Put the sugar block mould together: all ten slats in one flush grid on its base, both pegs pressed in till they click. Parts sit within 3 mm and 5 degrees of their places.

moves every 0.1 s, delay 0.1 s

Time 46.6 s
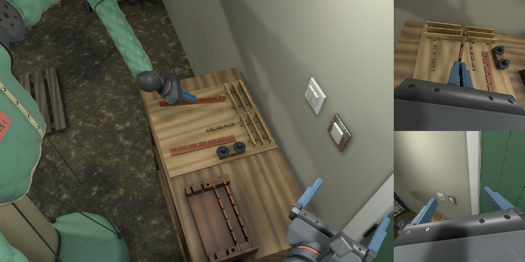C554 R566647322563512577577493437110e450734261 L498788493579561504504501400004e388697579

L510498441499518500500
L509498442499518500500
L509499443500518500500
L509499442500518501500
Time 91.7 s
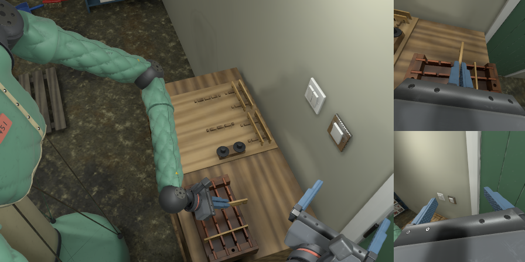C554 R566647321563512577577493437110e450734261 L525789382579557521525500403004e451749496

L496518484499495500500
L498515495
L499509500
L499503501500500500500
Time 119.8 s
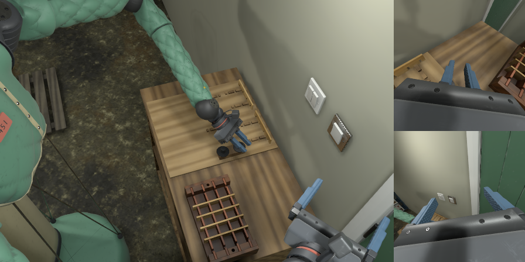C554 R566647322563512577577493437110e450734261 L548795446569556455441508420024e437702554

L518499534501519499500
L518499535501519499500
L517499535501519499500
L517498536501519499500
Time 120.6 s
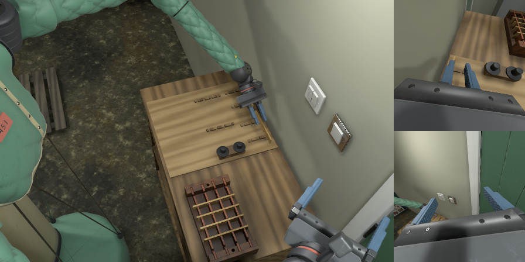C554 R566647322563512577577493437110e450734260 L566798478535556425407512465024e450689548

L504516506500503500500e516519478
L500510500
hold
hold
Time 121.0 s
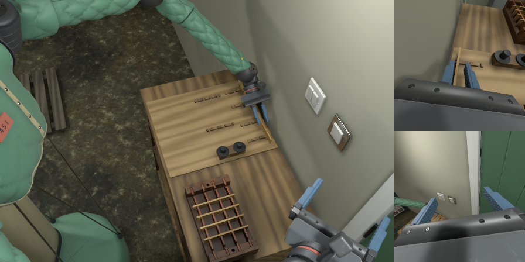C554 R566647322563512577577493437110e450734260 L568804481532556423406512469024e453692544

hold
hold
hold
hold
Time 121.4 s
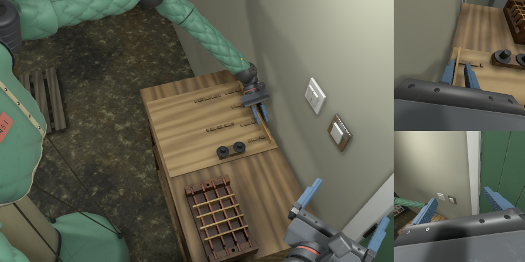C554 R566647322563512577577493437110e450734260 L567804481532556424406512469024e453692544

L500498498
hold
hold
hold
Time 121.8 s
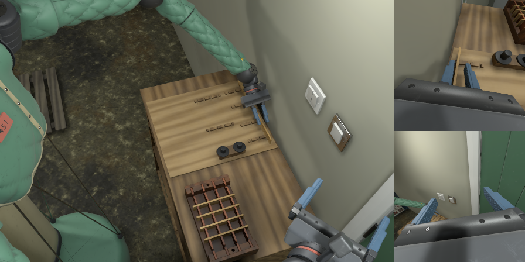C554 R566647322563512577577493437110e450734260 L568804480532556424406512469024e453692544

L499503500
L499508500
L499509499501500500500
L499507499
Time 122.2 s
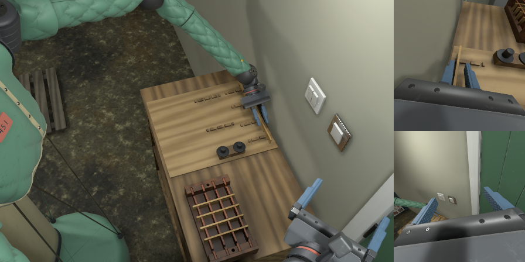C554 R566647322563512577577493437110e450734260 L568807480532556424406512469024e453695543

hold
L499499501
L499498500500500499476
L499498500
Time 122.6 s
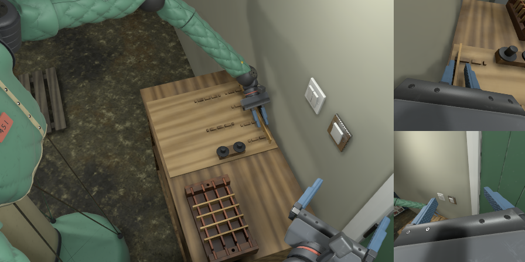C554 R566647322563512577577493437110e450734260 L568808481532557424406512469024e453695542

L499498500500500500500
L499498500
L498497499
L497488499
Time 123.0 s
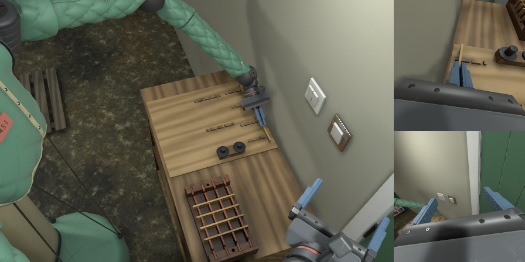C554 R566647322563512577577493437110e450734260 L568808481532556424406513469004e453696542

L496476498
L494461495500499500500e501476507
L491453488500497500500
L489457475500492501500
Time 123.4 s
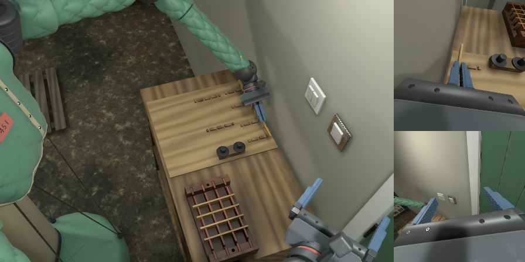C554 R566647322563512577577493437110e450734260 L567797479534556425406513468004e451689547

L487471461499488501500
L487485451499484501500
L487494448499482501500
L487498447499482501500
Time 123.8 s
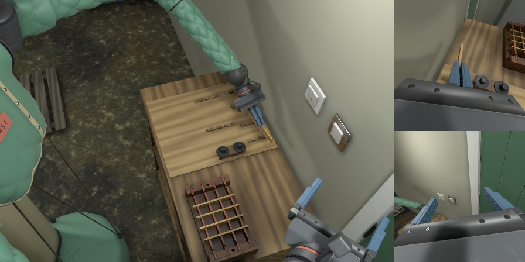C554 R566647322563512577577493437110e450734260 L561787462547557432414511450004e448679553

L486499448499481501500
L486499449499481501500e508527486
L486498450499482501500
L486498450499482501500
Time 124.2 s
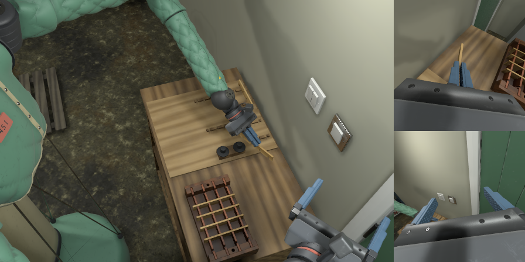C554 R566647322563512577577493437110e450734260 L555787438564557449433508426004e449689549

L486498448499481500500
L486499449499481500500
L486499450499482500500
L485499449498482500500
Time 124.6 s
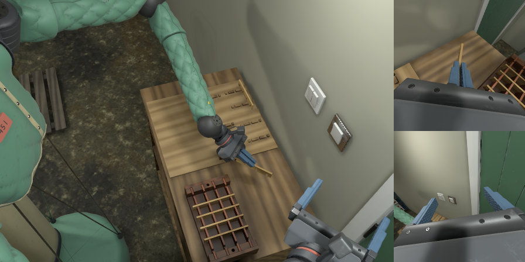C554 R566647322563512577577493437110e450734260 L550787419574557465453506412004e453700541

L485499451498481500500
L485498452499481500500
L484498450499481500500
L484499450499481500500
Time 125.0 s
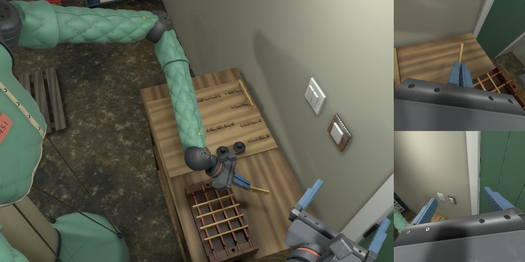C554 R566647321563512577577493437110e450734260 L543787397581557485479504402004e461715523

L484499451499481500500e518530436
L484498451499482499500e516528433
L484498452499482499500e511527431
L483499452499482500500e507527429
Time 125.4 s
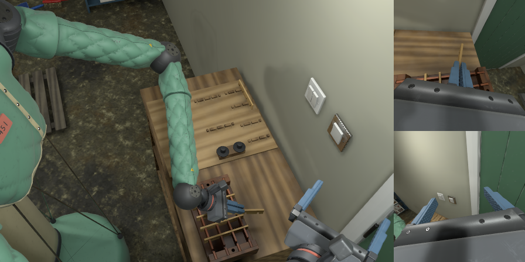C554 R566647321563512577577493437110e450734261 L536787375582557506506502400004e467728497

L484500454498482500500e503524430
L487508464499486499500
L490516474499490499500
L494518488
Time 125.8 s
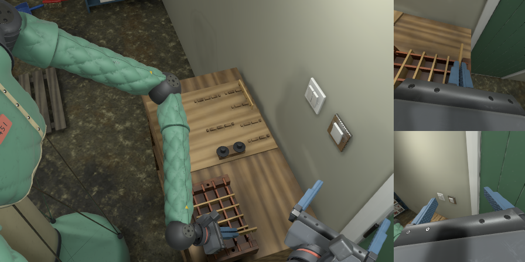C554 R566647321563512577577493437110e450734261 L530791356579557525530500405004e467740466

L497513497
L499507502500500500500
hold
hold
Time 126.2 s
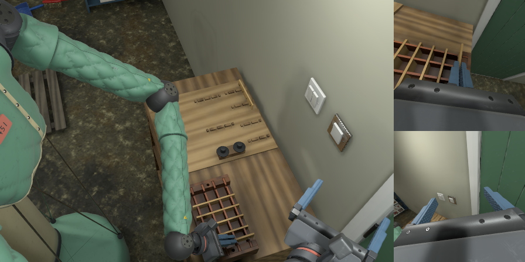C554 R566647322563512577577493437110e450734261 L530795356578557526532500405004e466742464

hold
hold
L499498501
L499498503
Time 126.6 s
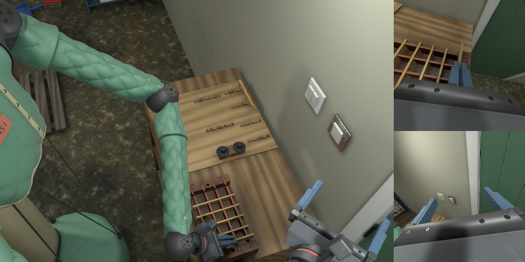C554 R566647321563512577577493437110e450734261 L530795355578557526532500405004e466742464

hold
hold
hold
hold
L499500501
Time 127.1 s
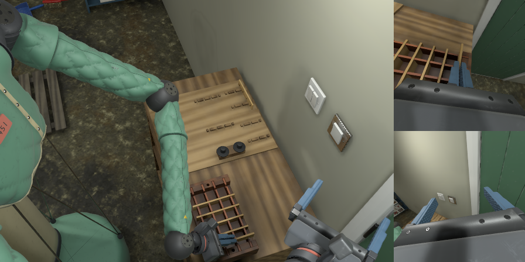C554 R566647321563512577577493437110e450734261 L530795356578557526532500405004e466741464

L499502501
L499504501
L499505501
L499506501
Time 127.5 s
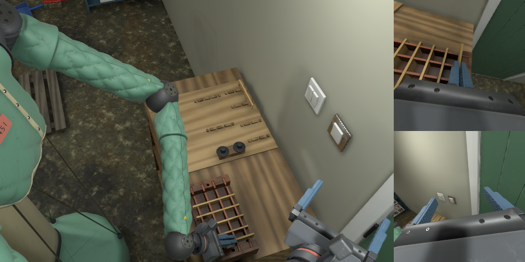C554 R566647321563512577577493437110e450734261 L530796356578557526532500405004e466742464

L499507501
L499508501
L499507500
L499506500
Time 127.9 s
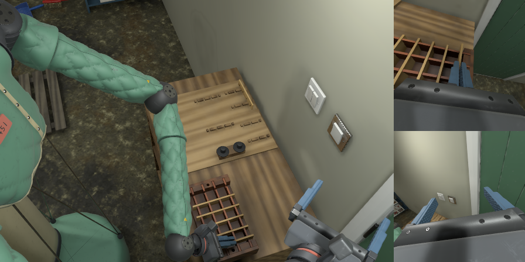C554 R566647321563512577577493437110e450734261 L530800356578557526532500405004e465743464

L499505501
L499502501
hold
hold
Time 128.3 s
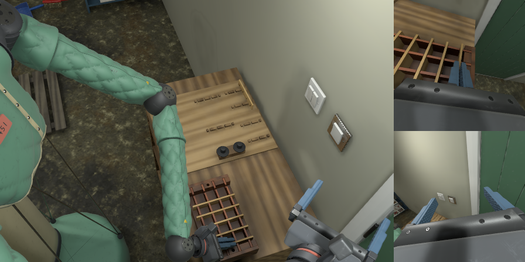C554 R566647321563512577577493437110e450734261 L530803356578556526532500405004e464744463

L498499501500500500511
hold
hold
hold
hold
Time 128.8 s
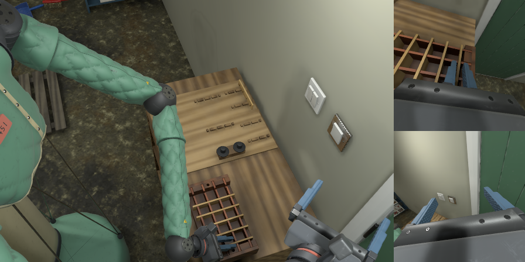C554 R566647321563512577577493437110e450734261 L530803356578557526532500405015e464744463

hold
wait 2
L499488501
L500478504500501500509
L502477518500505500500
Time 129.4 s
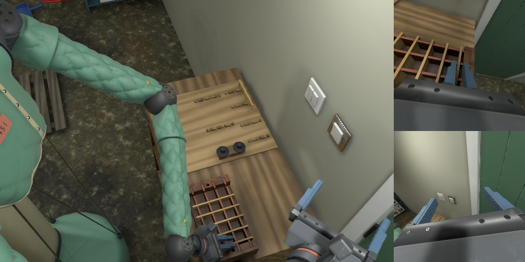C554 R566647321563512577577493437110e450734261 L530800356578557526531500405015e464744463

L505482536500509500500
L506489548500512500500
L507496552501513500500e499478559
L507499551501513500500
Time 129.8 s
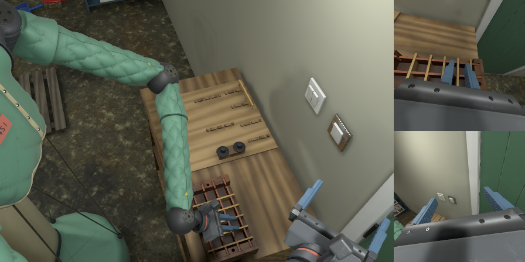C554 R566647321563512577577493437110e450734261 L532794371581557515518501402024e466738482

L507499552501514500500
L506499552501514500500
L506499552501514500500
L506499552501514500500
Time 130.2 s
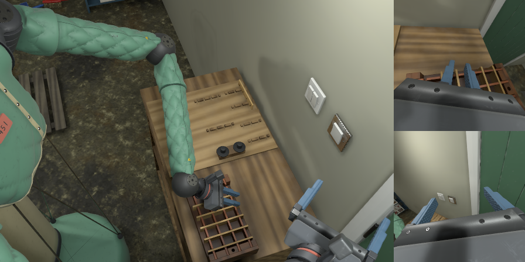C554 R566647321563512577577493437110e450734261 L536794393582557499497502400024e462727508

L507499554501514500500e483471550
L506500552500514500500e482471545
L506499552500514500500e480471543
L505500552501514500500
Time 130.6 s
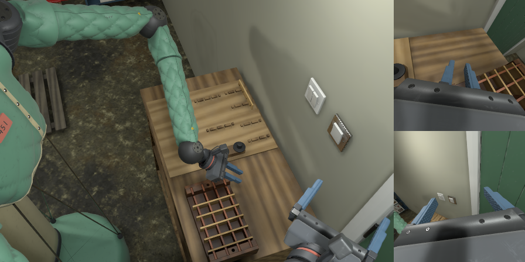C554 R566647321563512577577493437110e450734260 L539795415581557483477503403024e454715531

L505499551501514499500
L505499554501514499500
L505499552501514500500
L505499552501514500500
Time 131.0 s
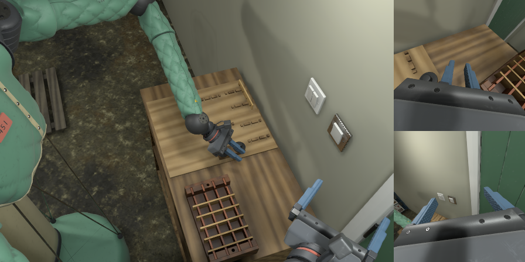C554 R566647322563512577577493437110e450734260 L542795440575556466455505411024e441701552

L505499551501514500500
L505500552501514500500
L505499552500514499500
L504500551500514499500
